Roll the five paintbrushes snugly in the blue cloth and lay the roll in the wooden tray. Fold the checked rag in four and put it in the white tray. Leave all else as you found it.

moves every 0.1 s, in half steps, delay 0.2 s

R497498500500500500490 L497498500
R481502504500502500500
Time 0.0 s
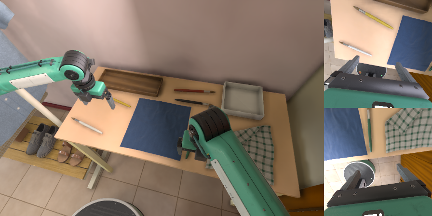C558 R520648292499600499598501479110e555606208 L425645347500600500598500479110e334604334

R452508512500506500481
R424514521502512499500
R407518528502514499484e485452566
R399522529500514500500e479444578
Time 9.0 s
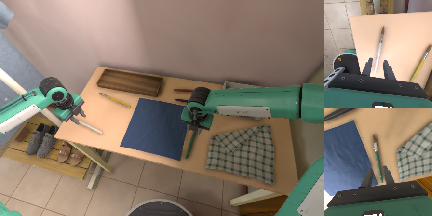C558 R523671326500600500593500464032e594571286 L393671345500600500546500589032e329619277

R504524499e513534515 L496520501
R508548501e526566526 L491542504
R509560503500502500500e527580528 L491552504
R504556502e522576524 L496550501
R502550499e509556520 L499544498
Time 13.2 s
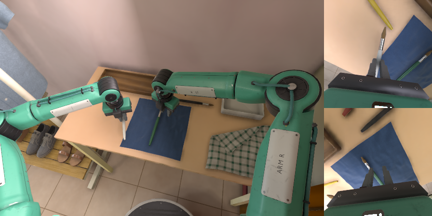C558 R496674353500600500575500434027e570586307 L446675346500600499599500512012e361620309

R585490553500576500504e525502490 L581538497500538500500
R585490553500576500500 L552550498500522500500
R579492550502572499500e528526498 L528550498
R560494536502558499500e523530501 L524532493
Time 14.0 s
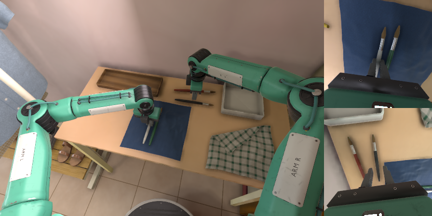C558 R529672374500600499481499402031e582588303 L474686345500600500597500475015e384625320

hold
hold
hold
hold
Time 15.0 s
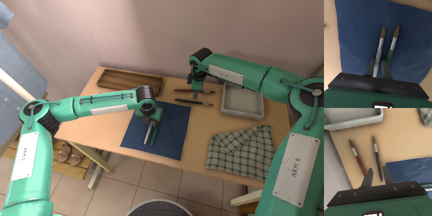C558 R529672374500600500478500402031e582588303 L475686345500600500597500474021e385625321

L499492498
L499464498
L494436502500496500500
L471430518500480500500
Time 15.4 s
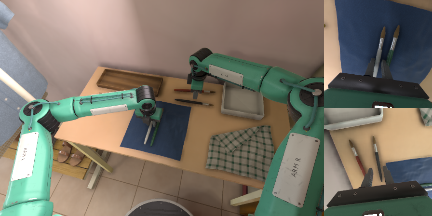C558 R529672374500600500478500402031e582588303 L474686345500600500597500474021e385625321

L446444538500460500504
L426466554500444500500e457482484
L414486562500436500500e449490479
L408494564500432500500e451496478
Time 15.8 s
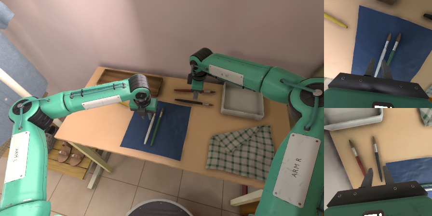C558 R529671374500600500478500402031e582588303 L468673349500600500599500490025e380620319

L410494563500432500504
L413494563501432502500
L411492565501432502500
L410494563501434502500
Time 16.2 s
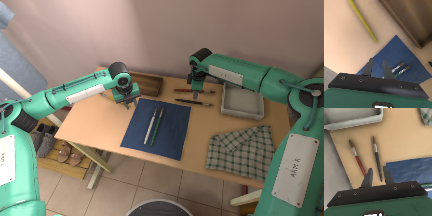C558 R529672374500600500478500402031e582588303 L449671363501600500592500539029e369618314

L413496561501436502504e484498491
L432496550500448500500e491496494
L455496534500464500500
L477496516501482502500
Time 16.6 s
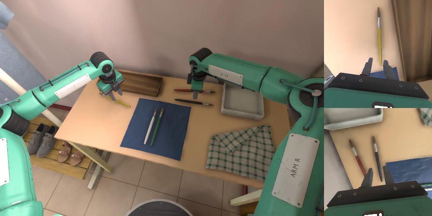C558 R529671374500600500478500402031e582588303 L429670377500600500561500580033e363618311

hold
hold
hold
hold
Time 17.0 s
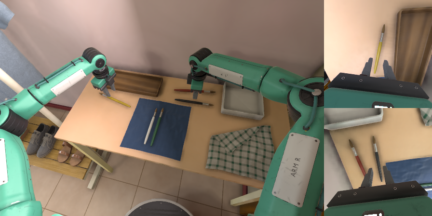C558 R529672374500600500478500402031e582588303 L423670382500600500546500589033e363617311

hold
hold
L503498498
hold
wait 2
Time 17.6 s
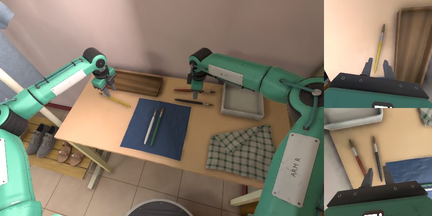C558 R529671374500600500478500402031e582588303 L423670382500600500547500589033e363617311

R502522496 L496522501
R505546494 L490546502
R505556497 L491556504
R502552496 L494554502
R502548496 L496550501
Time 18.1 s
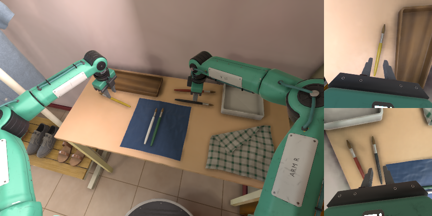C558 R530677374500600500478500402031e582590303 L422675383500600500547500588033e363620311

R502538496 L499542498e503514500
R500520497 L500522497e507506503
R500504497e500514507
Re501512504
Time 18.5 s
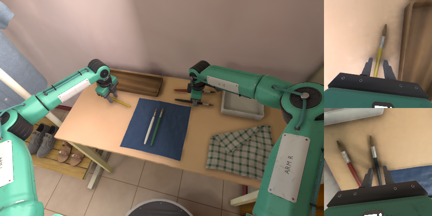C558 R530687374500600500478500402031e582596305 L421686383500600500547500589033e363625311

R500504497500502500469 L500500497500500500468
hold
hold
hold
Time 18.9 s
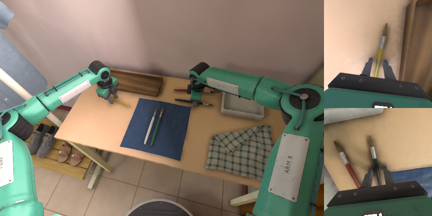C558 R530688373500600500478500403029e583597306 L421687383500600500547500589025e363625311

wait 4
R503496498
hold
R502498499
hold
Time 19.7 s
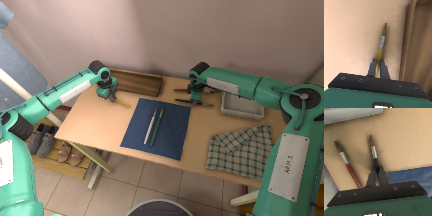C558 R530688374500600500477500403011e583597305 L421687383500600500546500589012e363625311

hold
R500468497
R499440496500498500500
R488428486500488500500
R476434476500474500500
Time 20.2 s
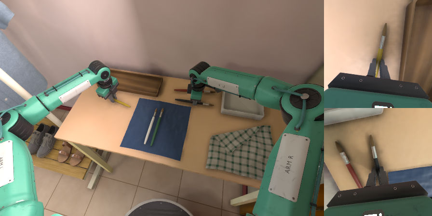C558 R530686374500600500477500403011e583596305 L421687383500600500546500589012e363625311

R462456466500456500500
R450480457500438500500e490490502
R444494451499430498500
R440496449499430498500
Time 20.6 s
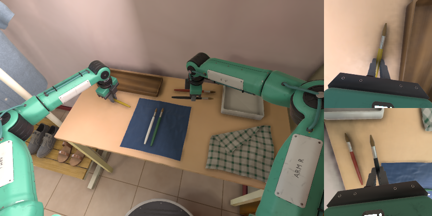C558 R525673369500600500497500400011e584590302 L421687383500600500546500589012e363625311

R439500447500430500500
R439500447500430500500
R440498449498430501500e476502512
R442500448498428501500
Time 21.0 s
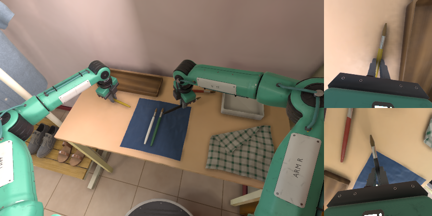C558 R512672358501600501549500413011e582589303 L421687383500600500546500589012e363625311

R443502450500428500500
R448510453500434500500
R456536462500452500500
R467560470500472500500
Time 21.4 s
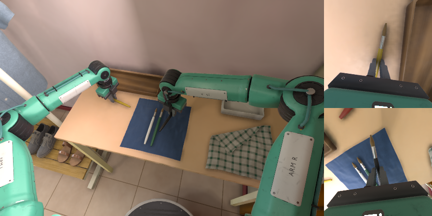C558 R499673348500600500587500451011e577589306 L421687383500600500547500589012e363625311

R480564482e477530519
R489554491500498500500
R484530499
R478510503500500500510 L500492497
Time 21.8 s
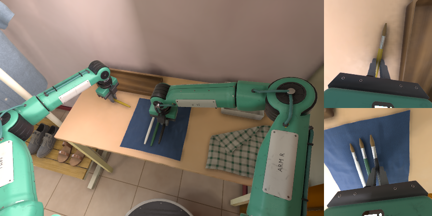C558 R491684341500600500597500474011e572595310 L421687383500600500546500589012e363625311

R485500503500500500509 L499466498
L502440496500502500500
Re498504501 L519428485500514500500e505466504
R500492497 L535432470500528500500
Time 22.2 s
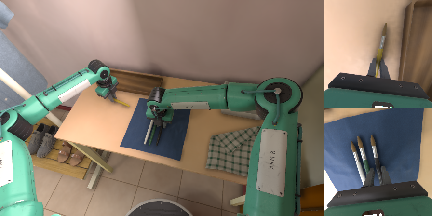C558 R487688342501600500597499475020e568597312 L421684383500600500547500589012e362624311

R500468497 L556456454500548500500
R504444502501504502500 L571484441500566500500
R520438522501518502500 L578496433500572500500
R540444543500534500503 L583496430500574500500e524496513
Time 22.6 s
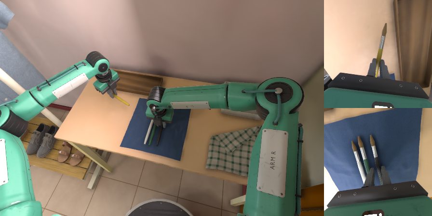C558 R487685342501600500597499474020e568596311 L428671378500600500565500576012e363618311

R556464559500550500500e519486489 L583498430500576500500
R564484570500558500505e517496493 L580498432497574500500
R566494574500560500500e513506498 L578502433497572500500
R566494574500560500500e509508499 L574510439500568500500
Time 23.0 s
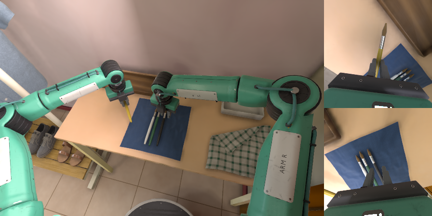C558 R495674350500600500588500452023e573591308 L446671363500600501596500529012e367617313

R567492575500560500500 L561532448500552500500
R566492574503560500504 L543556460499532498500
R564494575502562499500 L524564478499514498500
R564492575500560500500 L512556489
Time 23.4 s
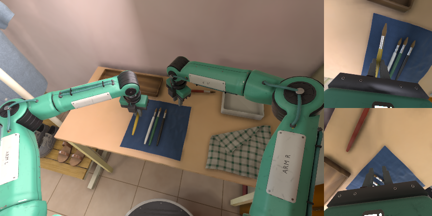C558 R509673367500600499557499418025e576592307 L461675350499600500598501481012e375619317

R563490573500558500500 L516534491
R561492567502556499500 L523510491502500499510
R549494553502546499500 L517498493502500499509
R532496536503530500503
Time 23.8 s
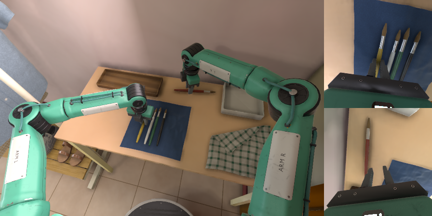C558 R524672384500600499515499401029e575596309 L466687347500600500597500474012e378626318

R514496517503514500500 L499498498
hold
hold
hold
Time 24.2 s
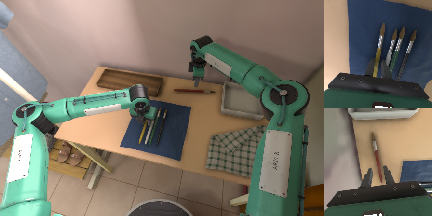C558 R532671393500600500489500401032e572598310 L468687347500600500597500474021e379626319

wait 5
L499498498
hold
hold
R502522496 L500480500
R504546495e492522510 L502464499500500500515
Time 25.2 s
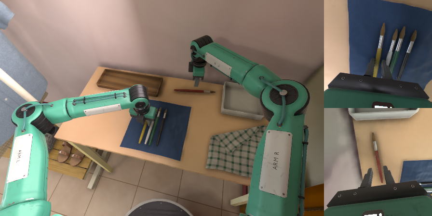C558 R532671393500600500490500401032e572598310 L468687347500600500597500474021e379626319

R504556495 L515468494
R502552496500502500500 L531484488498500501537
R502550496 L540492487
R502540499500500500468 L538496488500500500540
